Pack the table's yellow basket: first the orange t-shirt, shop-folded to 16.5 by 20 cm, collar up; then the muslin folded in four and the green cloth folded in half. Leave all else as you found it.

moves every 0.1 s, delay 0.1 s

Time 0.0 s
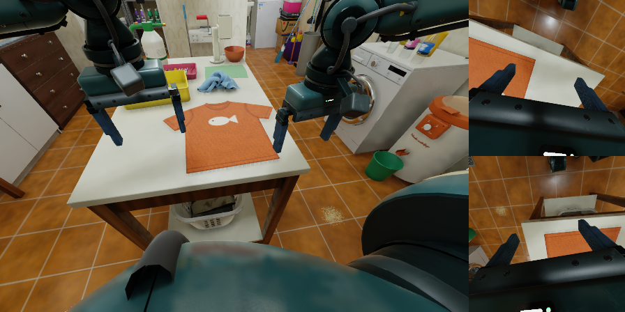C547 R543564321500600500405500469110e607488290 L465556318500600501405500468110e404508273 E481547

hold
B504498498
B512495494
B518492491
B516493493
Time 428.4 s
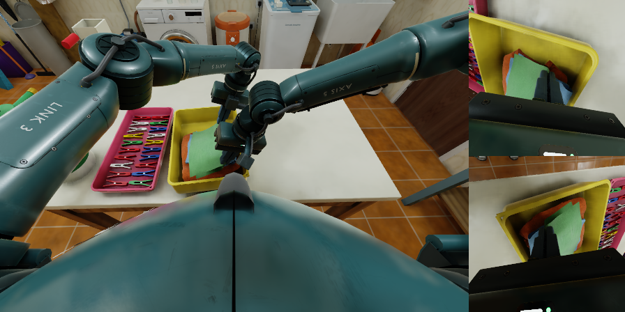C555 R499600317462593503408463485002e588518310 L494606360464593491592537510002e463534314 E500555

hold
R501502501500500502500 L501503500500500501500
R503505501 L502506500499500502500
R504507501500500503500 L502508500499500503500
R503506501500499503500 L502507500500500503500
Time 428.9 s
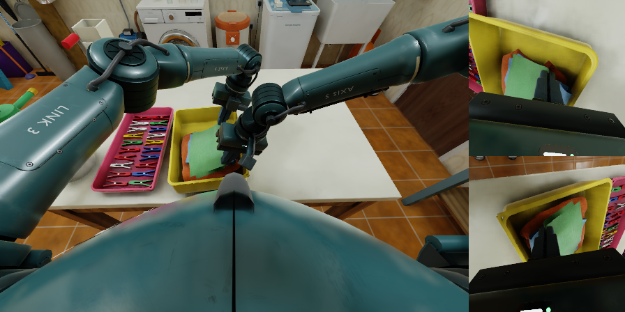C555 R500601318460592503409461485002e589519309 L495608360462592490592539510002e464535313 E500555

L501504500500500502500
L501502500
R500500500
hold
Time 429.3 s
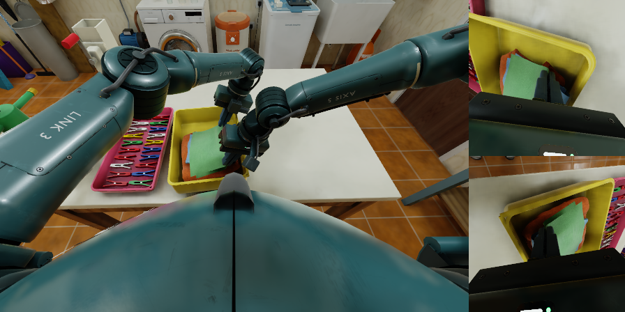C555 R501602318458591503410459485002e591521309 L495609360460591490591541510002e468538312 E500555

hold
R500500500500500500515 L500500500500500500515
hold
hold
hold
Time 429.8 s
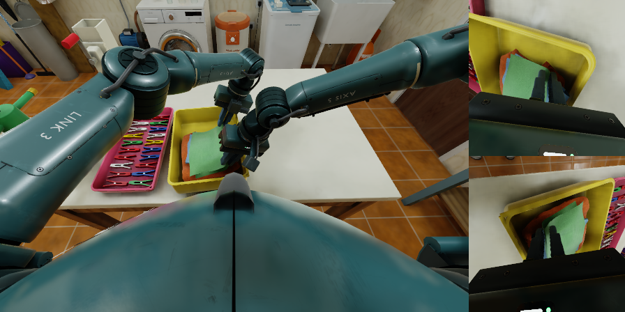C555 R501602318458591503410459485012e591521309 L495609360460591490591541510008e468538312 E500555

hold
hold
R501500500499501500500 L501499501
hold
R502499500500500499500 L502498500500501499500
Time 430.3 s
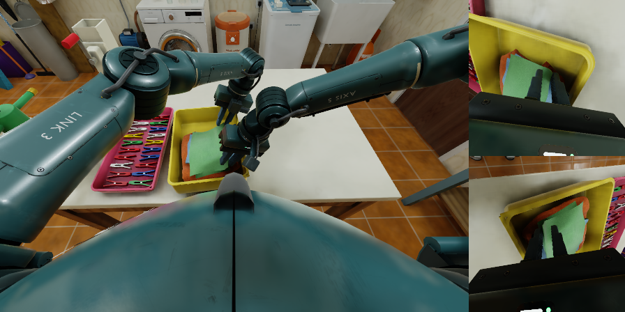C555 R501602318458591503410459486017e591521309 L495609360460591490591541510017e468538312 E500555

R502497500500500497500 L503497500501501497500
R503495500500500496500 L503494501501500496500
R503493500501500495500 L503492501501499495500
R504491500501500494500 L504488500501499494500
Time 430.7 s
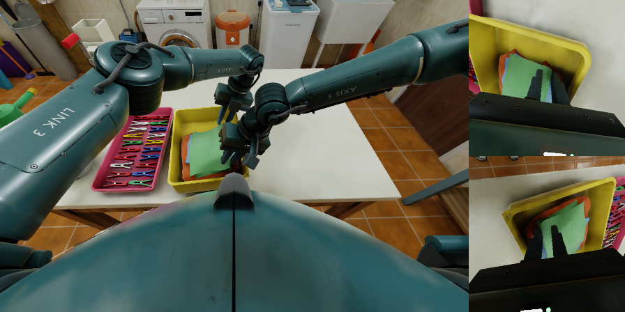C555 R502601318462592503408463486017e591520309 L496607360464593491592537509017e466536313 E500555

R503489500501501493500 L503485500501500493500
R501487500501501492500 L502484500501500492500
R500485500501501491500 L501481500501499491500
R500483500501501491500 L500479500501499491500
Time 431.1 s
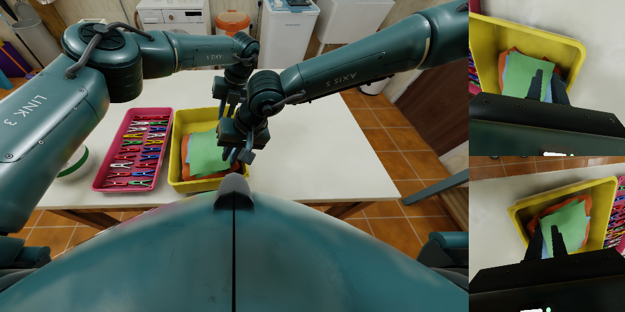C555 R503596318472596505405473486017e587514309 L497601360474596492596527511017e460531314 E500555

R500483500501500491500 L500479500501500491500
R500486500501500493500 L500482499500500493500
R499490500500500495500 L500486500500500495500
R500494500500500497500 L500491500500500497500e494492499
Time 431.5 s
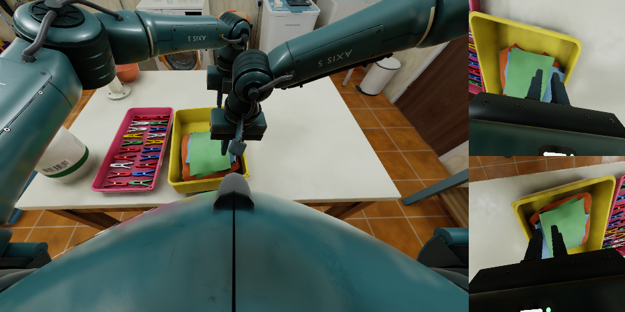C555 R503589318483598506402484487017e582508309 L498593360485599493598516511017e451526315 E500555

R500497500e496494498
hold
hold
hold
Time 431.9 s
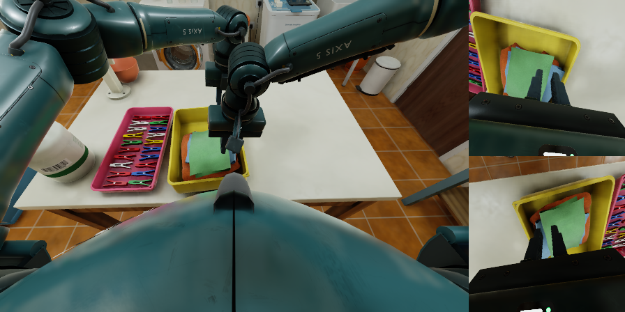C555 R503588318485599506402486486017e580505308 L497591360487599493598514511017e449523314 E500555

R501497500500500499540 L500497500500500499540
R503493500500500499540 L500493500500500498540
R505488499500500498540 L500487500501499498540
R508484498501501497540 L500482500501499497540
R512480498501501496540 L499478499501500496540
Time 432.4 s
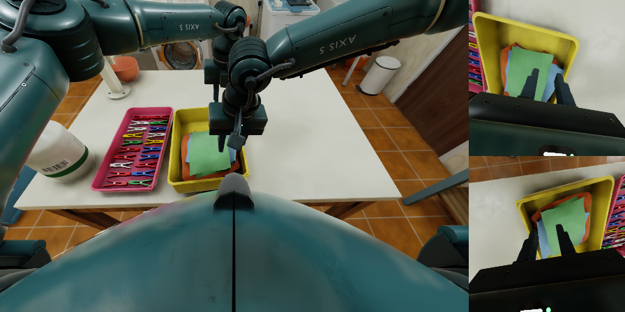C555 R504585318487599506402488487039e581504307 L497588360489599493599512512035e448522314 E500555

R515479497501501496540 L498476499501500496540
R519479497501501496540 L498476499501500496540
R522479496501502497540 L498476499501500497540
R525480496501503498535 L496476499501500498539
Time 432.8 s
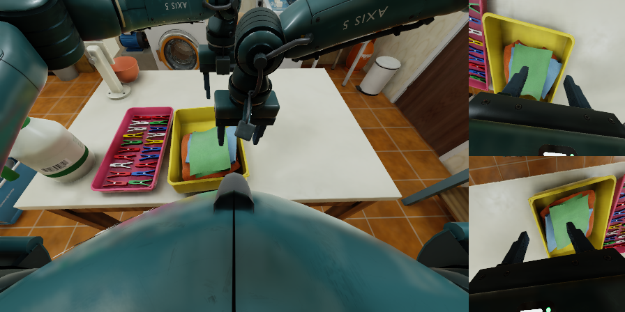C555 R510577317492599508401493488075e585499303 L497579360494600495599506512071e443517313 E500555

R527480495502503498500e524488483 L496476498501500499500
R531481495502503498500e527489480 L494477498501500499500
R535482495501503498500e530493478 L494477498502500498500
R539482494501503498500e533497475 L493477498
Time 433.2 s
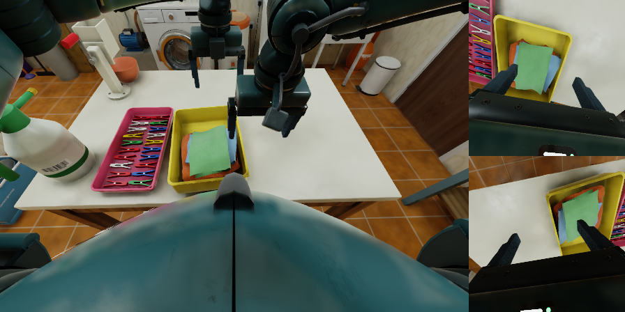C555 R521568315495599511400496492110e595494296 L495569360497600497599504512107e440512312 E500555

R540483494502503497500e534499473 L492477498501500498500
R539485494502503498500e532502473 L492480497501500499500
R536487495501502498500e529505475 L492483497501500499500
R528490496500502498500e522505480 L495488498501500499500
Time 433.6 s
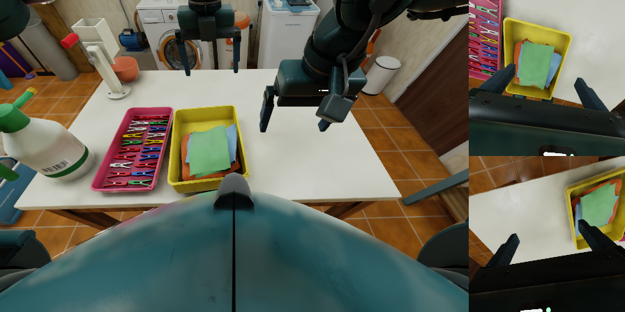C555 R537561312498599513400499496110e610494285 L492559359499600499599501512110e435508309 E500555

R519494498e514504487 L497492499
R509498499 L498496500
L499499500
R500500500
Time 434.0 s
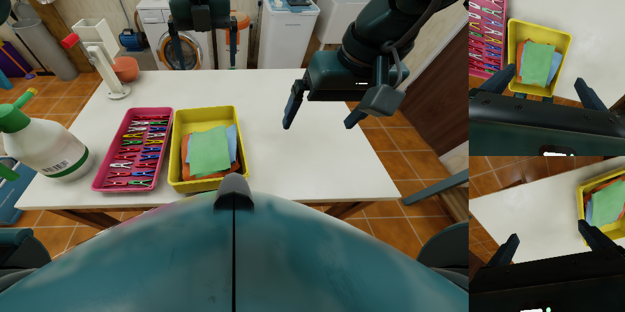C555 R546558311499599513400500498110e617496279 L490556358500600500599500512110e433506308 E500555

hold
L500500500
hold
hold
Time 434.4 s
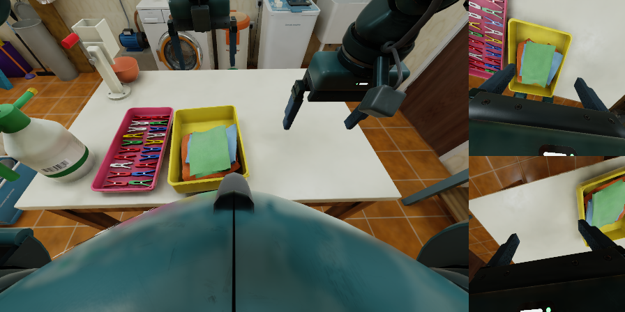C555 R546558311500599513400500498110e617496279 L490556358500600500599500512110e433506308 E500555

hold
hold
hold
hold
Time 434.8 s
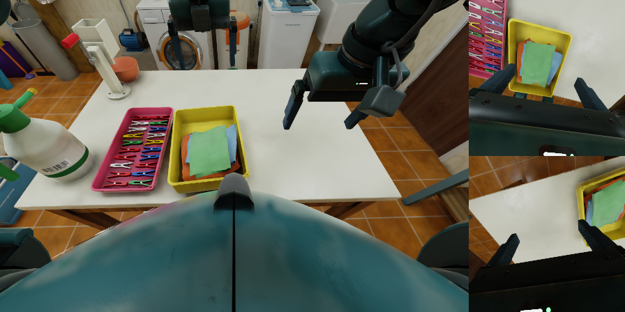C555 R546558311500599513400500498110e617496279 L490556358500600500599500512110e433506308 E500555

done
